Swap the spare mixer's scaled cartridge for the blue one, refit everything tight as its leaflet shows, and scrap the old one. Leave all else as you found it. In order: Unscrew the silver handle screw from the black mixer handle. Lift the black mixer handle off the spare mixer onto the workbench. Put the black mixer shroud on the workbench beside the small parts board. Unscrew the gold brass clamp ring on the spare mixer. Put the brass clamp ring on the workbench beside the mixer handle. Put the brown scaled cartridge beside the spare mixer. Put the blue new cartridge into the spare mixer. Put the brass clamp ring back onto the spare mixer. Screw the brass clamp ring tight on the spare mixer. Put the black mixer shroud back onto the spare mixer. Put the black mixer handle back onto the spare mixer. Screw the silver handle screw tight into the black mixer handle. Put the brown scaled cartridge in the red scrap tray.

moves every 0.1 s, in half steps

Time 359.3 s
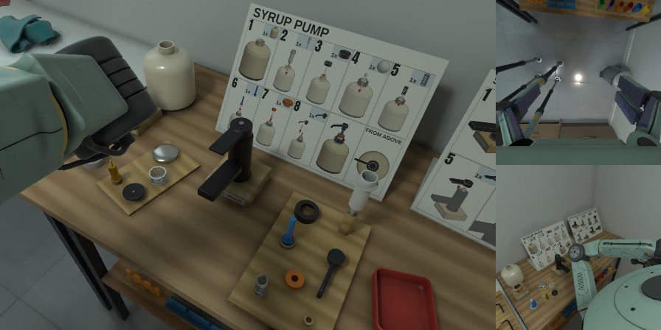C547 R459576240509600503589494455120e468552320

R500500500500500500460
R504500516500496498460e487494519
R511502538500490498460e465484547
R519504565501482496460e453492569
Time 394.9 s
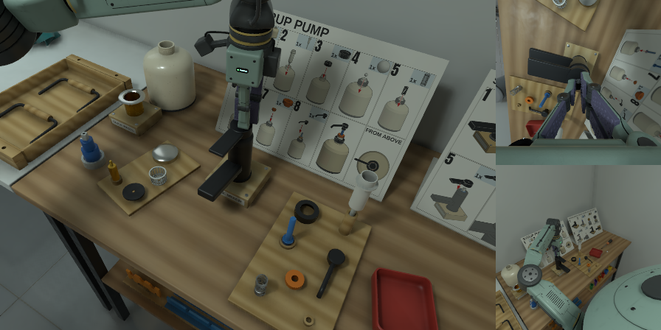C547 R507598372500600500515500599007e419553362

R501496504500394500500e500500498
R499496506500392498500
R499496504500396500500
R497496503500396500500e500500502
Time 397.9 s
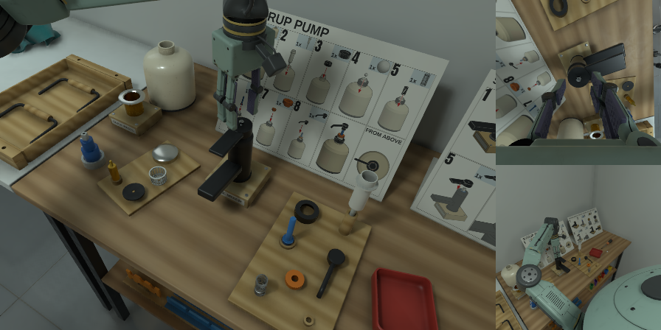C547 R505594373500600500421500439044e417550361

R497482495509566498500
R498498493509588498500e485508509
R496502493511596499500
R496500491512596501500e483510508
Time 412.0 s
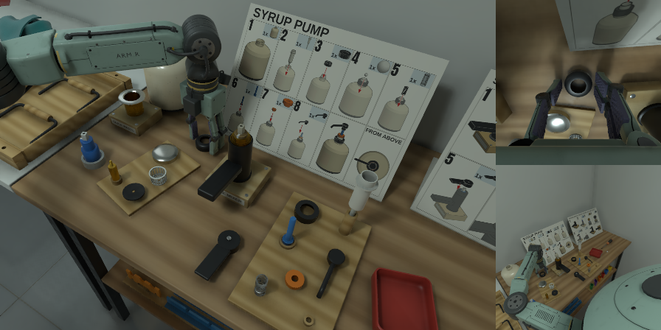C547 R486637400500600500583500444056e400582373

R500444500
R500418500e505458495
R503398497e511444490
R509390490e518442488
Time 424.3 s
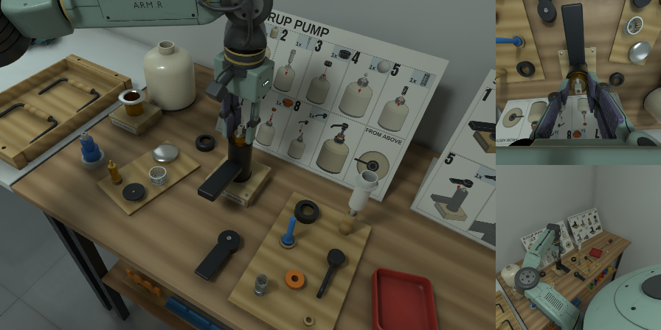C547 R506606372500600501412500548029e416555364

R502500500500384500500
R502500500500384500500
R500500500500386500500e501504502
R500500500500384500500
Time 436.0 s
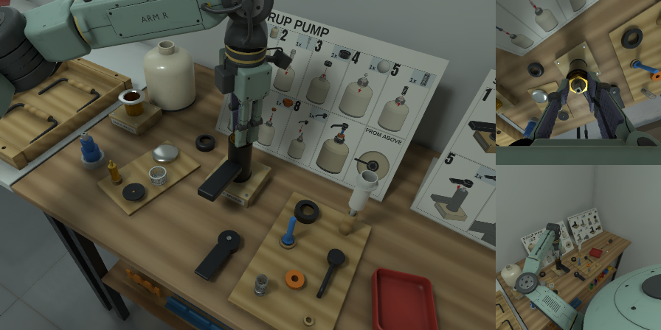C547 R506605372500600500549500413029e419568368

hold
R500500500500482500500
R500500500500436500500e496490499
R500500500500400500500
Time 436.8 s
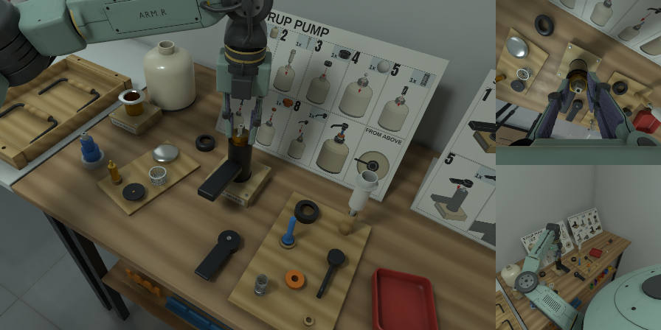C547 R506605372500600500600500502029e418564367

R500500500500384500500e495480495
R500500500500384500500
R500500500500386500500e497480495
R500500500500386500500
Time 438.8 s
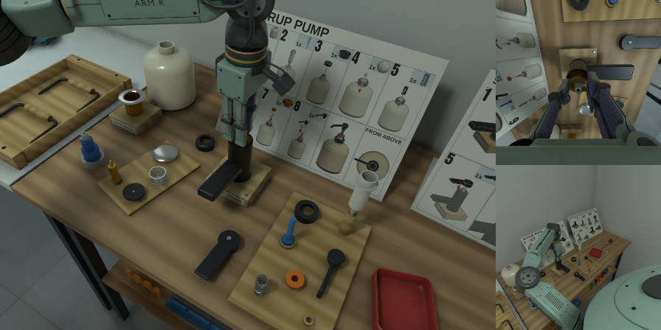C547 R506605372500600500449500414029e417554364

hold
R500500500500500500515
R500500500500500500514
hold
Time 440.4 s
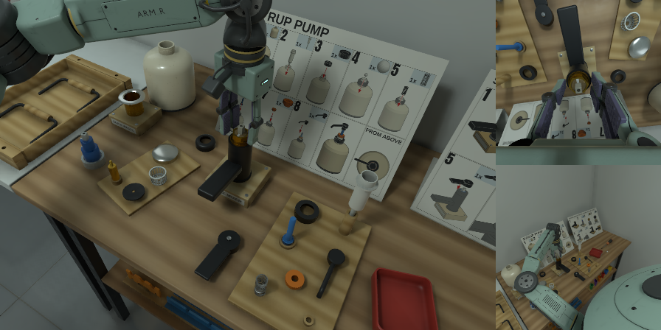C547 R506605372501600500430500572043e418564367

R500500500500614500500e505512503
R500500500502612500500
R500500500502612500500e506510501
R500500500500614502500e499488498
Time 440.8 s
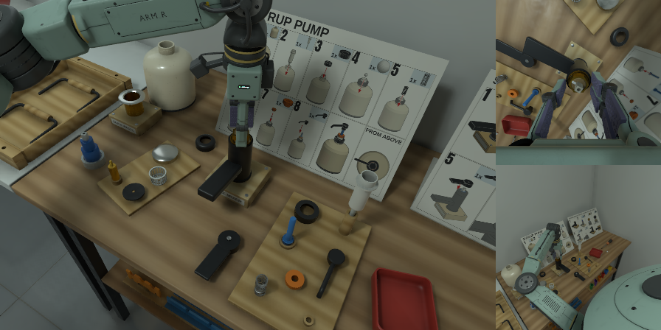C547 R506605372500600500510500599043e419567368

R500500500500614500500e497486497
R500498500500614500500
R500500500500616500500e503512503
R500502500500616500500e498492500
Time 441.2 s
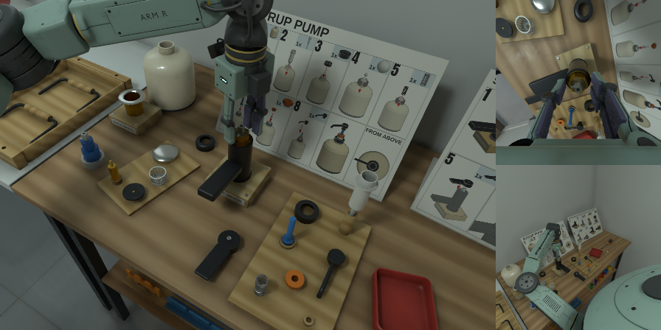C547 R506605372500600500583500556043e419567367

R498500500500614500500e497486497
R500498500500614500500
R500500500500614500500e501510502
R500502500500616500500e501506502
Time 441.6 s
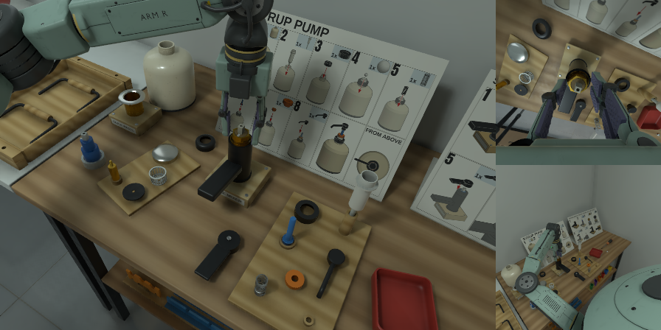C547 R506605372500600500596500473043e419567367

R500500500500616500500e497488497
R500500500500610500500e497488497
R500498500500576500500
R500500500500528500500
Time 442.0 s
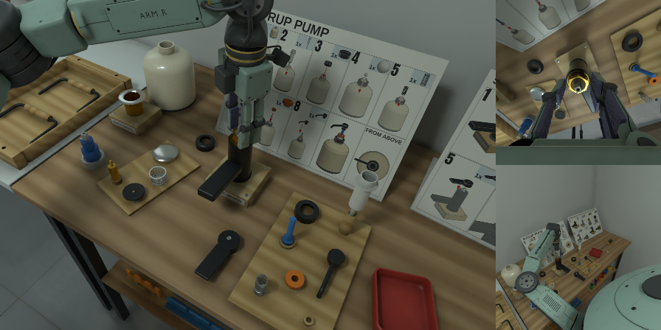C547 R506605372500600500552500414043e418566367

hold
hold
R500500500500500500460
R500500500500500500460
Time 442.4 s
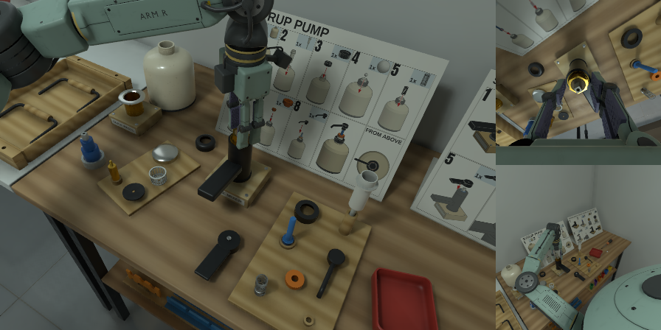C547 R506605372500600500549500413042e419566367

R500500500500500500460
R500500500500500500460
hold
hold
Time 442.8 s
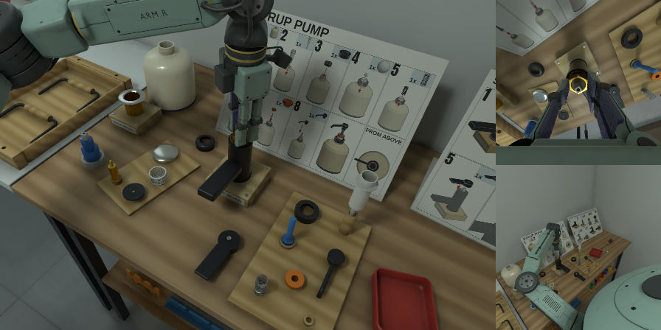C547 R506605372500600500549500413029e419566367

hold
hold
R500500500500496500500
R500500500500460500500
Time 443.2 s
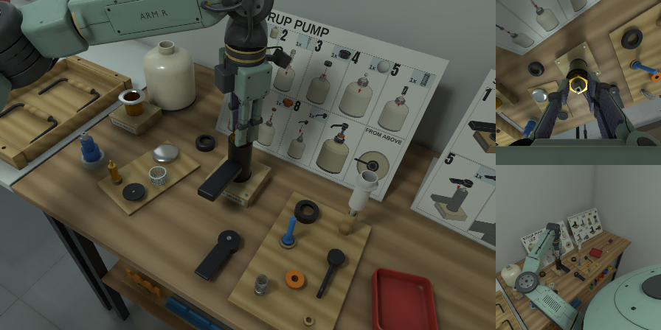C547 R506605372500600500554500416029e419566367

R500500500500416500500e497486497
R500500500500392500500
R500500500500386500500e495482497
R500500500500386500500
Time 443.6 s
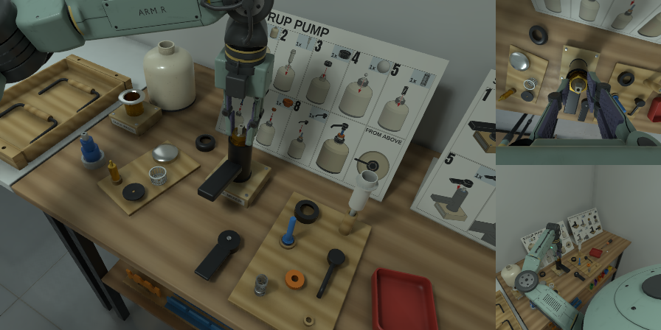C547 R506605372500600500598500481029e418563366

R500500500500384500500e495480495
R500498500500384500500
R500498500500386500500e495480495
R500498500500386500500
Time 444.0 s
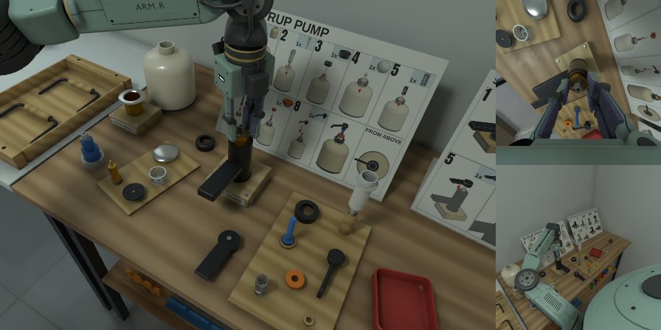C547 R506605372500600500578500563029e417559365

R500498500500388500500e498476491
R500498500500384500500
R500498500500386500500e500496500
R500498500500386500500
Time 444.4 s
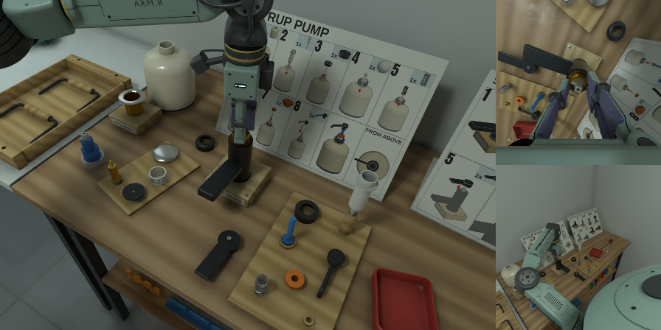C547 R506605372500600500502500600029e416556364

R500498500500386500500
R500498500500386500500e502502500
R500498500500386500500
R500496500500386500500
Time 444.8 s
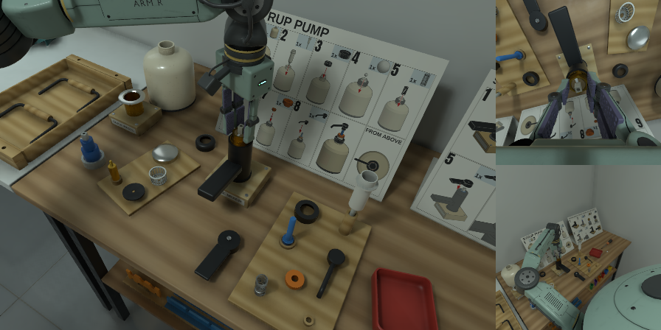C547 R506605372500600500425500566029e416555364

R500496500500384500500e502500500
R500496500500384500500
R500496498500386500500e502502500
R500496498500386500500
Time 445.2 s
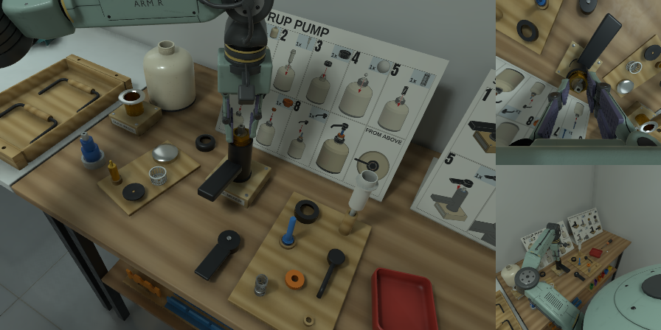C547 R506605372500600500401500485029e416555364

R500496500500384500500
R500496500500384500500e502502500
R500496500500388500500
R500500500500424500500
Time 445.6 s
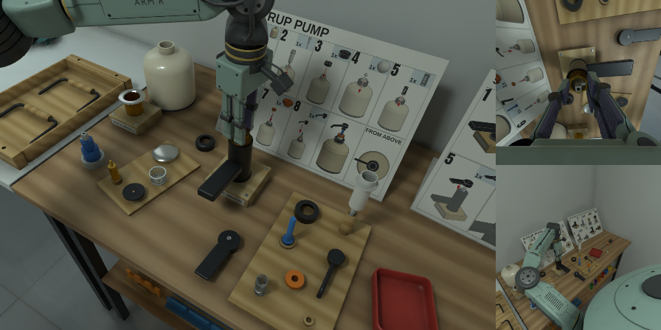C547 R506604372500600500445500417029e417555364

R500502500500472500500
hold
R500500500
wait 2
R500476500
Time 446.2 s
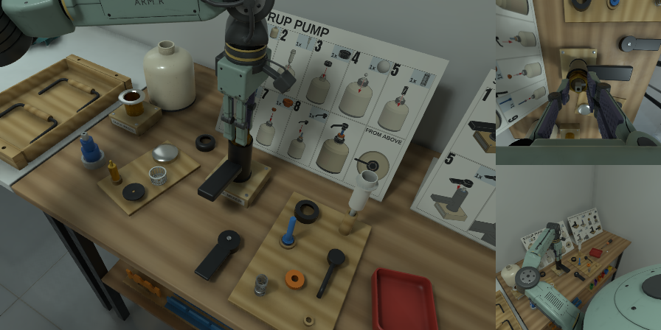C547 R506604372500600500450500414029e417555364

R499452498500502500500
R494438492500512500500
R489442485500528500500
R477470469500556500500e479490501
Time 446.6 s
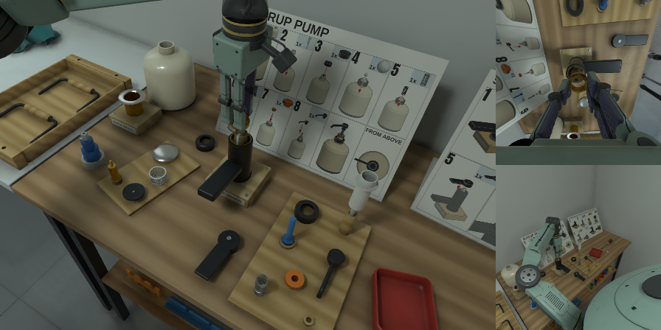C547 R505592370500600500441500419029e417551362

R465506452500584502500e462506513
R460524446500594502500e460522519
R459526444498596501500e462528521
R459526444498596501500e466532520
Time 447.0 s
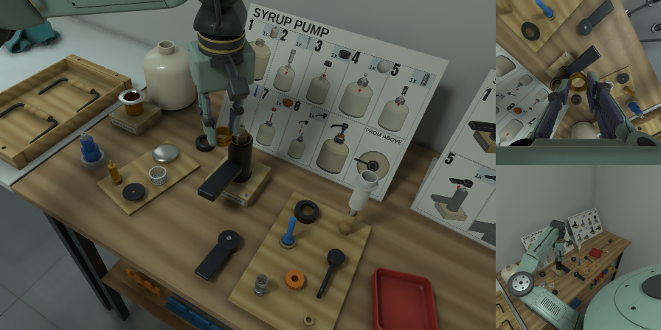C547 R496595359500600501403501475029e408554365

R459526444500596502500e471534517
R459526444500600502500e475538518
R461526444498598501500e480540515
R459526442498598501500e475522510
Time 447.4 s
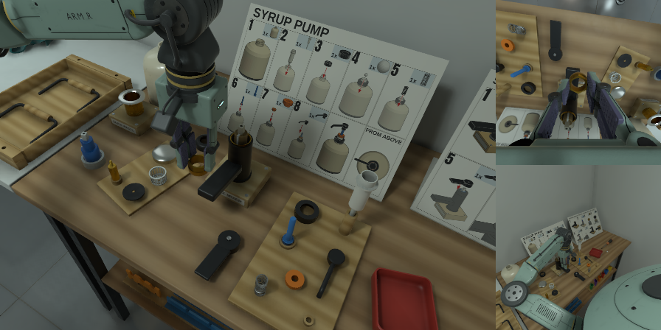C547 R487601347501600501412500548029e402562369

R459528444500596502500e474508506
R460544446500594502500e477528511
R465562450498586501500e481534512
R474586464498564501500e482526508
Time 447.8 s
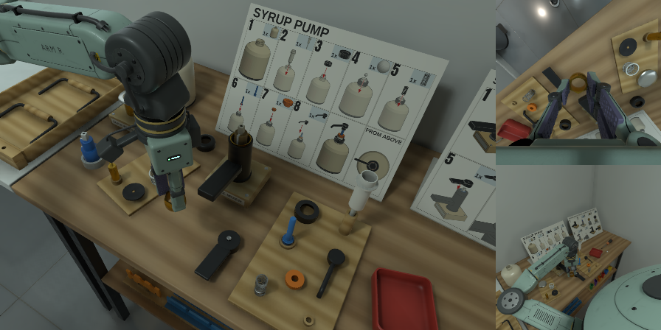C547 R479611335500600500464500593029e397567371

R483600477500538500500e487534509
R492598490500518500500e493546511
R498578500e498538508
R500560500e501528504
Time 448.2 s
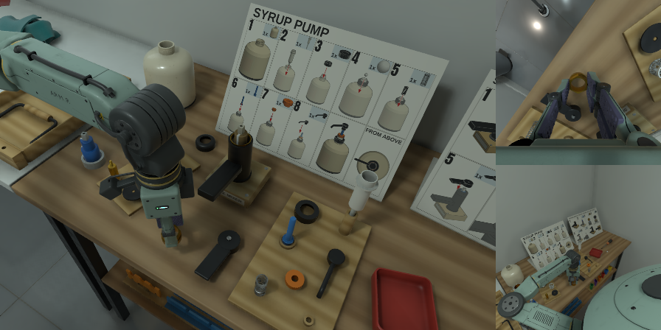C547 R476631332500600500482500598029e396575372

R500538500e499518504
R500518500
hold
R500500500
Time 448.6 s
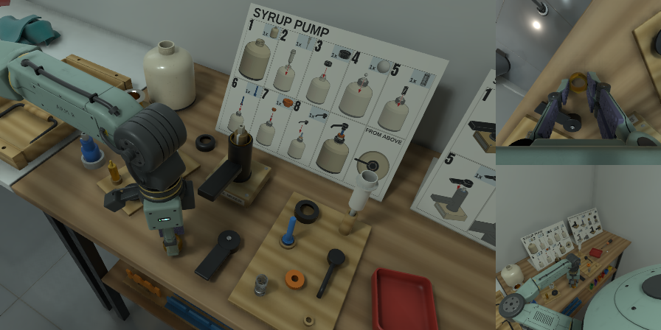C547 R476637332500600500481500598029e396577373

hold
R500500500500500500514
R500500500500500500509
hold
hold
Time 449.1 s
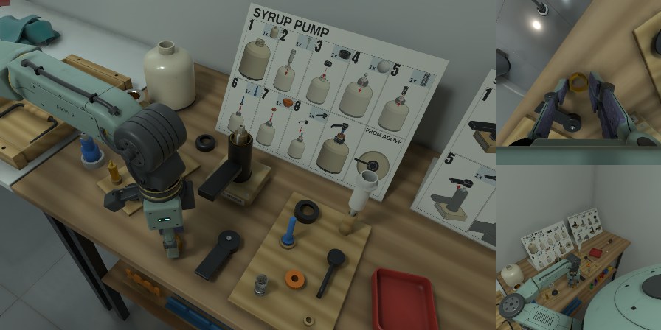C547 R476637332500600500481500598038e396577373

R500496500
R500474500
R500448500
R500418500500502500500e500460494
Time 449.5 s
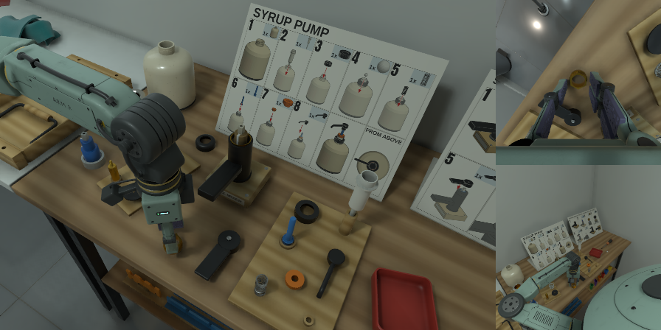C547 R476631332500600500481500598038e395575372

R503396505500506500500e502448490
R512392518502526500500e511458490
R523398531504552499500e518468492
R536424546509578498500e516458487
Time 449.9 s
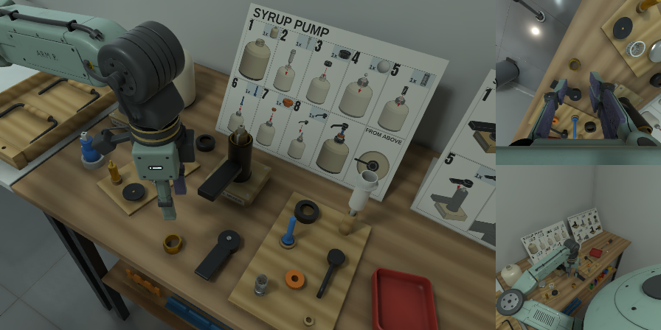C547 R479608336502600502501498600038e397566370

R543452557513594499500e518472492
R546468561515600500500e527500499
R546476563514602502500e521496497
R544478563517600504500e518482492
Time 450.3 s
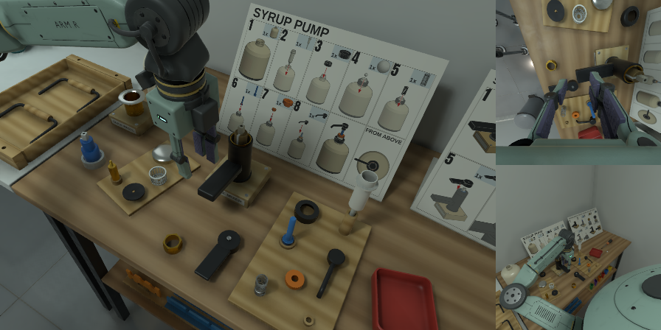C547 R489599349505600508568490572038e402562369

R544476563519600505500e522490495
R546478561519600507500e527502499
R548478564521602507500e530504497
R546478561522600510500e528500497
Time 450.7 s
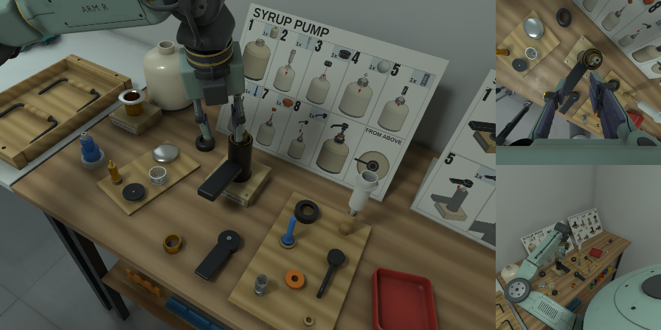C547 R499594362510598516599489504038e408561368

R542482560522596510500e526500496
R534510546518572509500e516510500
R523540531515548506500e507522506
R513552516508524502500e500526508
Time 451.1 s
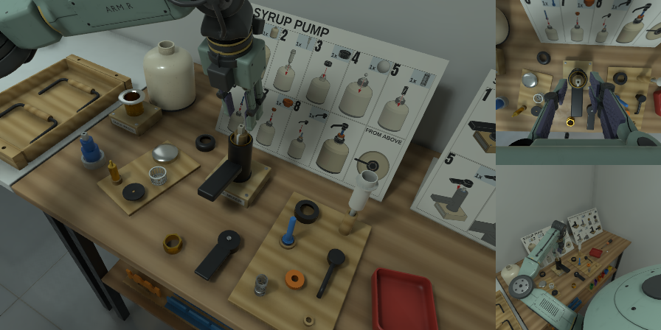C547 R506596372514597522587499450038e412563368

R503546505502508500500
R500526500
hold
hold
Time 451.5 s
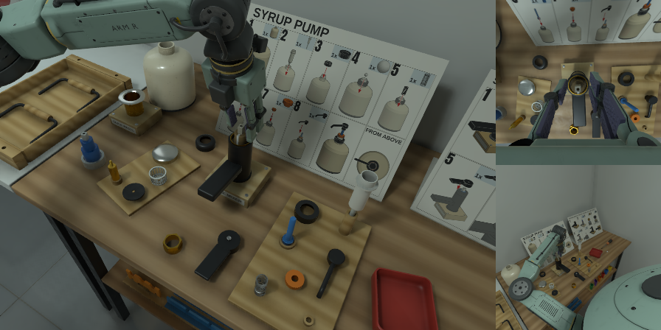C547 R506602373514596522585500447038e411567369

hold
R500500500500500500462
hold
hold
hold
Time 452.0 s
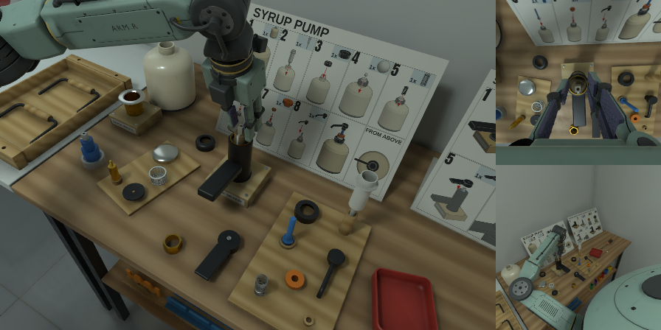C547 R506602373514596522585500447028e411567369

hold
hold
hold
hold
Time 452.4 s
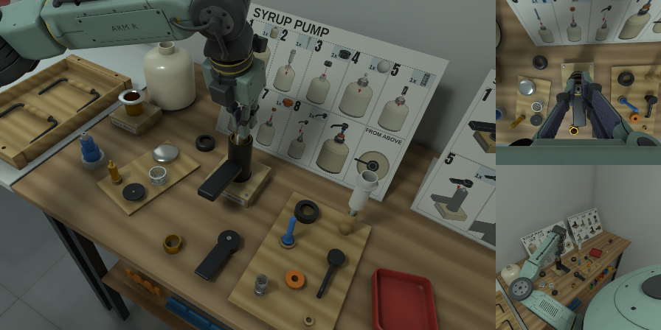C547 R506602373514596522585500447009e411567369

hold
hold
R500488500
R500466500
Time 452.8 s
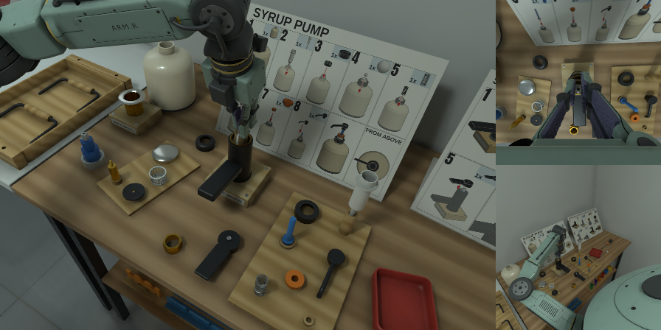C547 R506601373514596522585500447009e411566369

R498446500
R498436500e507464487
R485442492502502499500
R464454478505504497500
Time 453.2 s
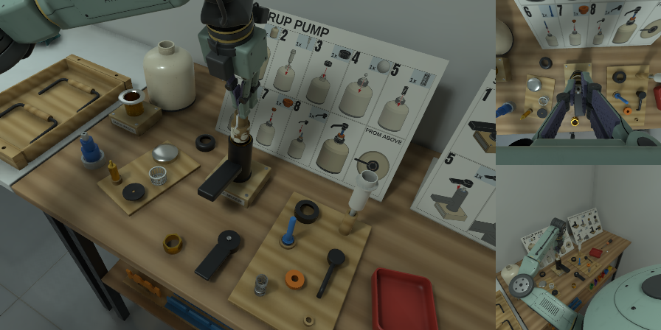C547 R505589372515596523584500446009e411560367

R439480466507506496500
R421510455508510494500e414510513
R410528448508512494500e402520512
R406532447507512496500e401526508
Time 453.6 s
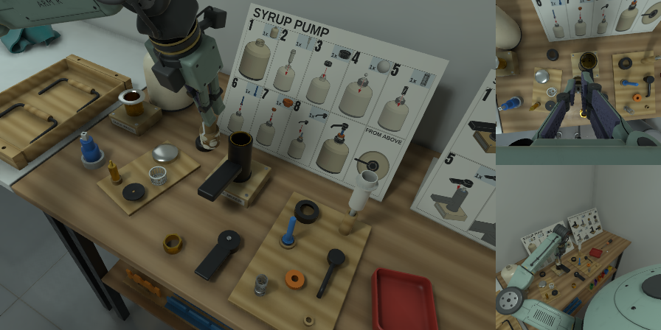C547 R489589363522593528580500440009e394561369

R412540449505510495500e412534504
R417556452505510495500e417542501
R437576463505508497500e434548500
R462594478502504499500e456552503
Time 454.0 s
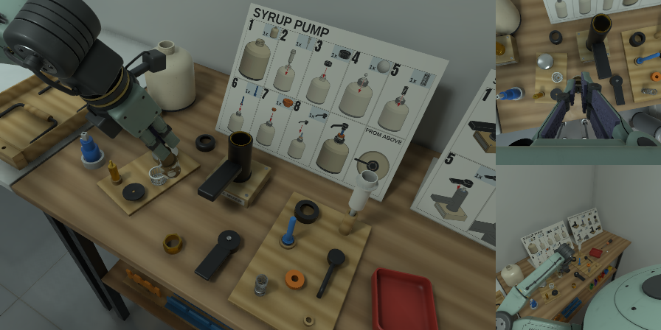C547 R472600353528591532576500435009e376570369

R482598489e474552504
R493586496e486544505
R499564498500502500500
R500548498
